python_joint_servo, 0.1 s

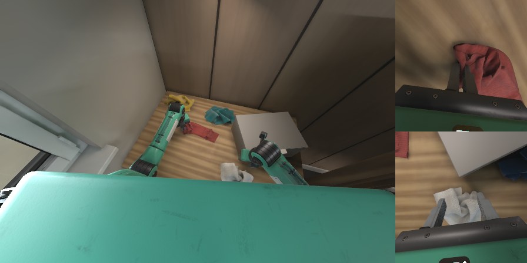R joints -4 35 -28 137 18 -103 51, 365 -232 961, 25 -4 -97, -14 -99 0, 60. L joints 25 0 -17 71 10 -91 41, 621 130 819, 4 -7 -100, 43 -90 8, 7. Torso joints 815. Base. Head 3 58. Camera 122 2 1591, 53 3 -85, 5 -100 0
right.servo_j([-0.073, 0.614, -0.485, 2.390, 0.313, -1.794, 0.894])
right.gripper.move(0.060)
left.servo_j([0.430, 0.001, -0.293, 1.236, 0.179, -1.588, 0.724])
left.gripper.move(0.007)
torso.move(0.815)
base.move(0.000, 0.000, 0.000)
head.move(0.052, 1.012)

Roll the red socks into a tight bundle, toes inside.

right.servo_j([-0.072, 0.614, -0.484, 2.389, 0.315, -1.795, 0.894])
left.servo_j([0.434, -0.004, -0.297, 1.222, 0.175, -1.584, 0.728])
head.move(0.050, 1.012)
